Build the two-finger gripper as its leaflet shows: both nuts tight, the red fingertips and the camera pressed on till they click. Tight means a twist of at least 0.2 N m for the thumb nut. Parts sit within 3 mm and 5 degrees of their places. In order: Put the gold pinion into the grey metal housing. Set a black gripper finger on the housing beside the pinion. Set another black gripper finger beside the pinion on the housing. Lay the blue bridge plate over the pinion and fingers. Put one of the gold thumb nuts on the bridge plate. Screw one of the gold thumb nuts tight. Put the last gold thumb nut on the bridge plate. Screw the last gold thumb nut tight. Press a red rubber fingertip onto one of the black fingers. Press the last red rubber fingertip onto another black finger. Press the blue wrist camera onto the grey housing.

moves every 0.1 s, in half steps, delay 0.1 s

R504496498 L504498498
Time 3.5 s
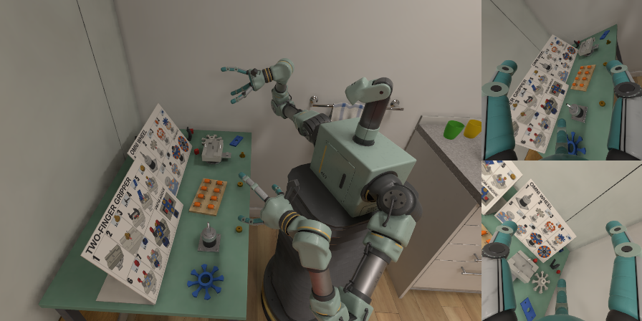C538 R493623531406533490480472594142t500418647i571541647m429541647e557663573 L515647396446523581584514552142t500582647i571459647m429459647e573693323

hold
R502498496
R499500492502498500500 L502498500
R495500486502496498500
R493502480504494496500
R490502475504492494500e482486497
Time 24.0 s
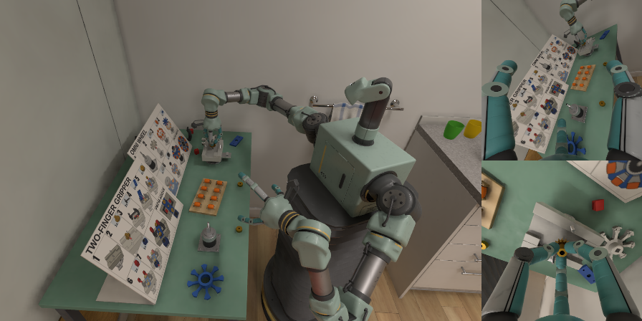C538 R470698537499600499508501600010t500487646i512507646m488506646e535648565 L515647396447523581585514552142t500582647i571459647m429459647e573693323

hold
hold
R504490500
R504484500498502502500
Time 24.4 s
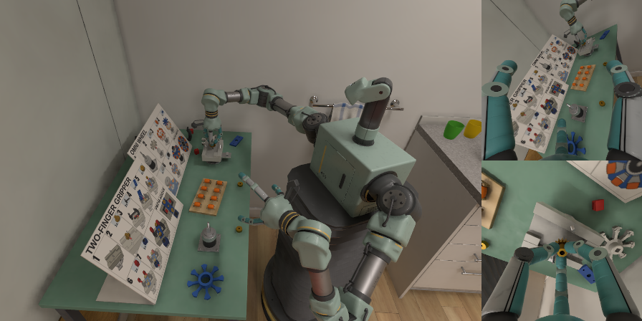C538 R470698537499600499508501600010t500487646i512507646m488506646e535648565 L515647396447523581584514552142t500582647i571459647m429459647e573693323

R504482500
R504484498
R504488498
hold
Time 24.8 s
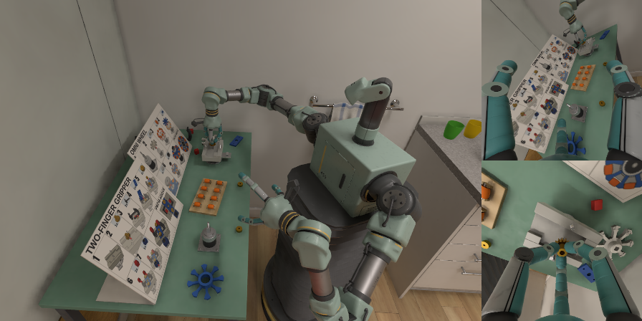C538 R470696537498600499509502600010t500487646i512507646m488506646e535647565 L515647396447523581584514552142t500582647i571459647m429459647e573693323

hold
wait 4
R502500500500500502500
R504504500500500504500
R504508500500500506500
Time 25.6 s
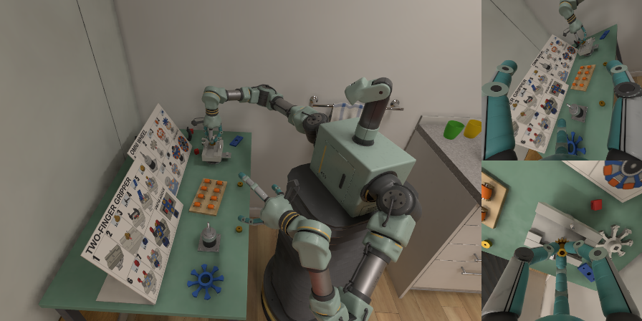C538 R470696537498600499509502600010t500487646i512507646m488506646e535647565 L515647396447523581584514552142t500582647i571459647m429459647e573693323

R504508500i488492493
R504510500
R504510498
R504510498
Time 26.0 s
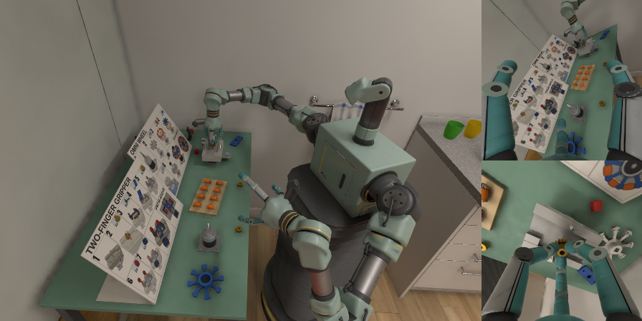C538 R470698537495600499509502600010t500487646i512506646m489506646e537647566 L515647396447523581584514552142t500582647i571459647m429459647e573693323

R502510498
R502510498
R502510498
R502510498
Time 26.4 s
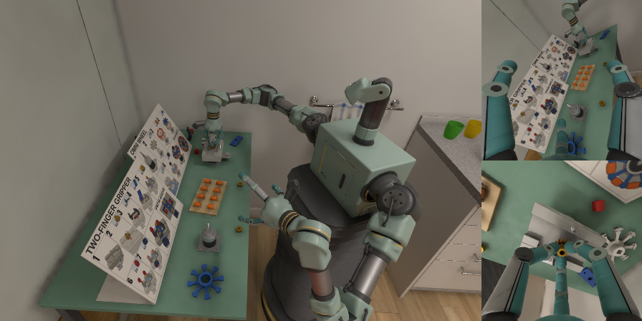C538 R470700537495600499509502600010t500487646i512506646m489506646e537647566 L515647396447523581584514552142t500582647i571459647m429459647e573693323

R502510498
R502510498
hold
hold
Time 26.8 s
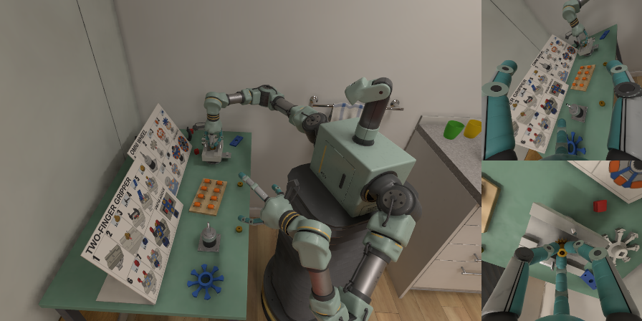C538 R470703537495600499509502600010t500487646i512506646m488506646e537648566 L515647396447523581584514552142t500582647i571459647m429459647e573693323

hold
Rt500508496i491494495m509495495
Rt500502499i497498499m503498499
Rt500499500i501500500m499500500
Rt500497500i502501500m498501500
Rt500496500i503501500m497501500
R504498500t500495500i504502500m496502500
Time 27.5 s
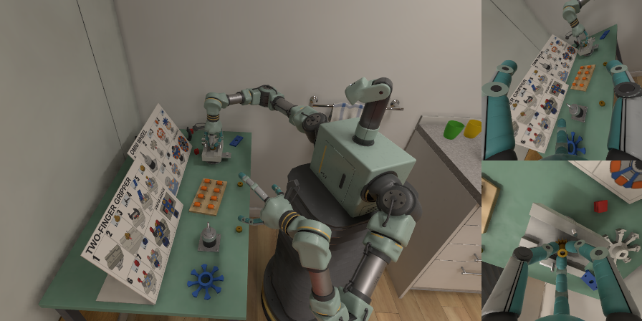C538 R470703537495600499509502600015t500485646i514508647m486507647e537648566 L515647396446523581584514552142t500582647i571459647m429459647e573693323

R504498500t500495500i504503500m495503500
Rm497502500
Rt500498500
hold
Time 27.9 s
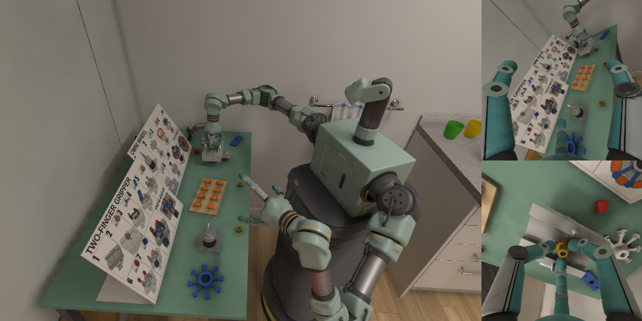C538 R470703537495600499509502600025t500480646i518511647m482510647e537648566 L515647396446523581584514552142t500582647i571459647m429459647e573693323

Rm500501500
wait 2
R502478498
R500458494
R488424471
R474402444500498498500
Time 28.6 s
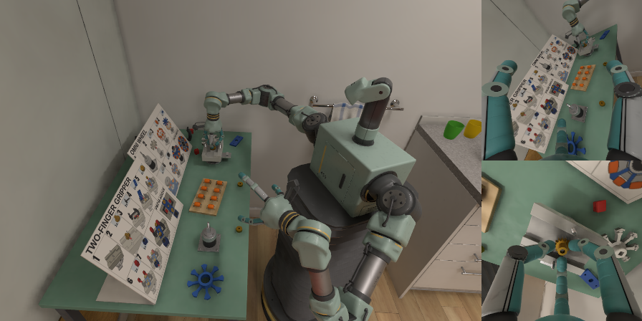C538 R470702537495600499509502600026t500480646i519511647m482511647e537648566 L515647396447523581584514552142t500582647i571459647m429459647e573693323

R460396413502498496500
R450404395502496496500e396478423
R445416384502496496500e399450413 Le498500502
R446420386502496496500e411428410 Le498500502
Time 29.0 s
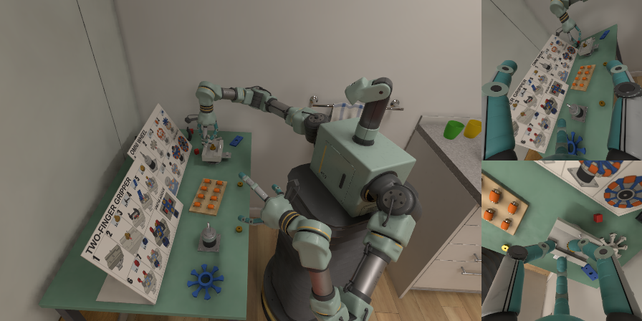C538 R463684524497600499508502600026t500480646i519511647m482511647e524647557 L515647396446523581584514552142t500582647i571459647m429459647e573693323

R453430401e428426417
R462440421502498498500e447434428
R476458446e464452446
R485470463
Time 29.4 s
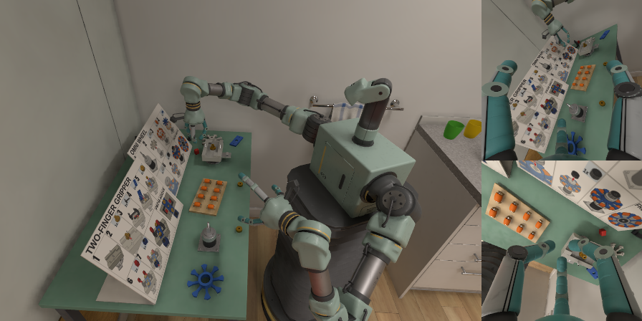C538 R454672505500600500506500600026t500480646i519511647m482511647e510634543 L515647395447523581584513552142t500582647i571459647m429459647e572693323

R495484480
hold
hold
hold
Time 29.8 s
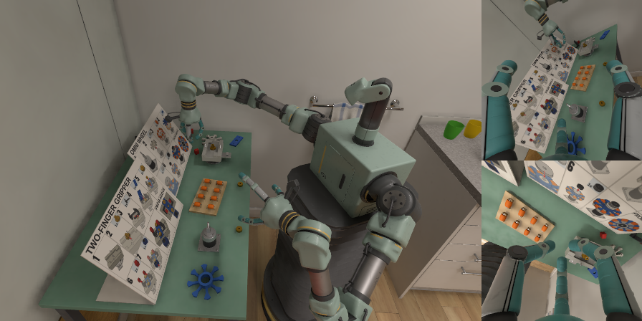C538 R452668500500600500505500600026t500480646i519511647m482511647e508630538 L515647396447523581584514552142t500582647i571459647m429459647e572693323

B503497499
B512489497
B523477494
B533468491
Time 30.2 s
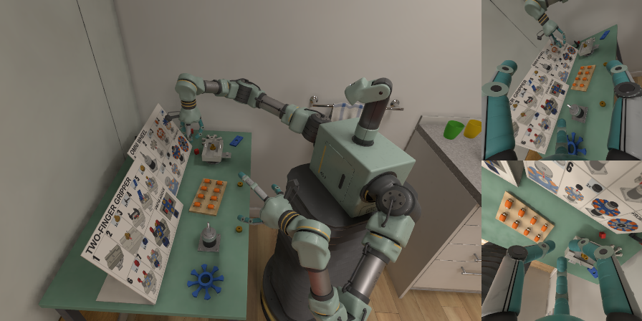C538 R451667501499600500506500600026t500480646i519511647m482511647e506631539 L514647396447523581585514552142t500582647i571459647m429459647e570693324

B538462489
B538462489
R506496502 B533468491
B523478494
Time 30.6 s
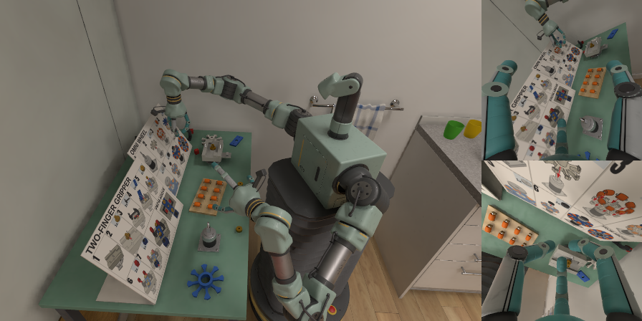C538 R432669515500600500508500600026t500480646i519511647m482511647e490631551 L492647408449524583586513549142t500582647i571459647m429459647e548693334

B510490497
hold
hold
hold
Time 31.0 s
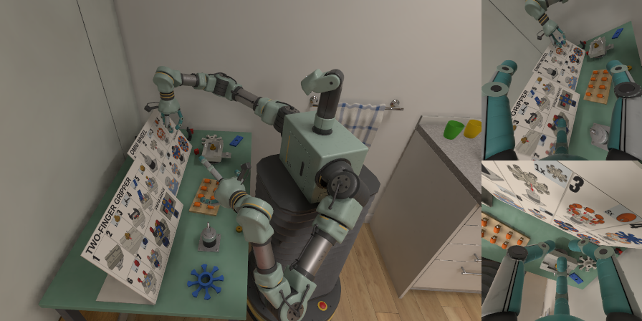C538 R427668521500600500509500600026t500480646i519511647m482511647e485630556 L485647413450523583587514548142t500582647i571459647m429459647e540693338

hold
hold
hold
hold
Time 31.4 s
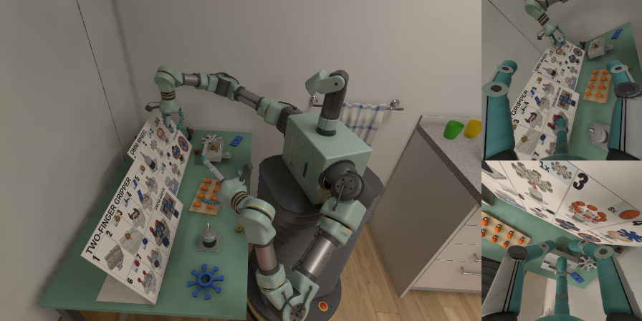C538 R427669520500600500510500600026t500480646i519511647m482511647e484631555 L485647413450523583587513548142t500582647i571459647m429459647e540693338

hold
hold
hold
hold
